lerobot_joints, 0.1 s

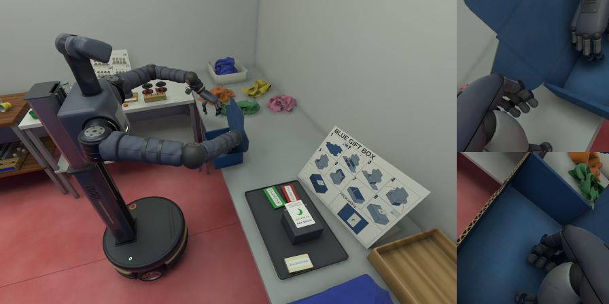R joints 83 22 -108 69 126 -43 -62, 581 -28 17, 3 1 -100, 3 100 1, 39, tips 16 19 124, 21 72 125, 4 73 125, -13 74 122, -27 77 109. L joints 74 58 -74 111 69 -60 24, 547 199 154, 1 -1 -100, -86 50 -1, 50, tips 15 -14 124, 21 -79 125, 4 -79 125, -12 -80 122, -28 -81 109. Torso joints 646. Base. Camera 346 -945 867, 19 73 -66, 96 -27 -2
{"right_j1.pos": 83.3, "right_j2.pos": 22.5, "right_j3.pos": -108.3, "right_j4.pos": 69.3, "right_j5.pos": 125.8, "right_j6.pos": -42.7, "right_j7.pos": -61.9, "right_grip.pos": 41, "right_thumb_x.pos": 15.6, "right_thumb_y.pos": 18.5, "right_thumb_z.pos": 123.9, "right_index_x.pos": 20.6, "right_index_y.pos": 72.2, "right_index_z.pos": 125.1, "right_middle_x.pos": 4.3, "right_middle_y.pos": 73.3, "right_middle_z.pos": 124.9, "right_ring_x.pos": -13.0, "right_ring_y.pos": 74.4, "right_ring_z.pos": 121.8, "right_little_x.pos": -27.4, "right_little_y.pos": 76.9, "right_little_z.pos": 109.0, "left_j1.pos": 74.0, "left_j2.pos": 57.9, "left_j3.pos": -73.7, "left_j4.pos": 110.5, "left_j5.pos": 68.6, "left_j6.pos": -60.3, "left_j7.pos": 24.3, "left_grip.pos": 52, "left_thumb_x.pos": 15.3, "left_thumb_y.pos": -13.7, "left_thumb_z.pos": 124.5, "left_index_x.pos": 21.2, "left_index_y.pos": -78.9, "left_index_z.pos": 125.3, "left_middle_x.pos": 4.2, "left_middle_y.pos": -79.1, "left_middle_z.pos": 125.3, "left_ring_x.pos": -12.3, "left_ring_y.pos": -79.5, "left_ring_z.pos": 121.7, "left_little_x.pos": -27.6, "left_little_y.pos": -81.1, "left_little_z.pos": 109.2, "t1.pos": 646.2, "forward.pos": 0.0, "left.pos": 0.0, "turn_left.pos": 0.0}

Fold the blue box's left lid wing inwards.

{"right_j1.pos": 81.6, "right_j2.pos": 22.3, "right_j3.pos": -107.8, "right_j4.pos": 67.9, "right_j5.pos": 126.3, "right_j6.pos": -42.6, "right_j7.pos": -63.8, "right_grip.pos": 25, "right_thumb_x.pos": 15.6, "right_thumb_y.pos": 23.5, "right_thumb_z.pos": 123.9, "right_index_x.pos": 20.9, "right_index_y.pos": 72.3, "right_index_z.pos": 125.9, "right_middle_x.pos": 4.3, "right_middle_y.pos": 73.4, "right_middle_z.pos": 124.9, "right_ring_x.pos": -13.0, "right_ring_y.pos": 74.6, "right_ring_z.pos": 121.8, "right_little_x.pos": -27.5, "right_little_y.pos": 76.5, "right_little_z.pos": 109.2, "left_j1.pos": 72.9, "left_j2.pos": 57.1, "left_j3.pos": -73.6, "left_j4.pos": 111.3, "left_j5.pos": 57.6, "left_j6.pos": -64.7, "left_j7.pos": 42.0, "left_grip.pos": 47, "left_thumb_x.pos": 15.3, "left_thumb_y.pos": -20.3, "left_thumb_z.pos": 124.0, "left_index_x.pos": 21.2, "left_index_y.pos": -74.9, "left_index_z.pos": 125.3, "left_middle_x.pos": 4.2, "left_middle_y.pos": -77.5, "left_middle_z.pos": 125.3, "left_ring_x.pos": -12.3, "left_ring_y.pos": -78.0, "left_ring_z.pos": 121.7, "left_little_x.pos": -27.6, "left_little_y.pos": -80.0, "left_little_z.pos": 109.3, "t1.pos": 645.5, "forward.pos": 0.0, "left.pos": 0.0, "turn_left.pos": 0.0}
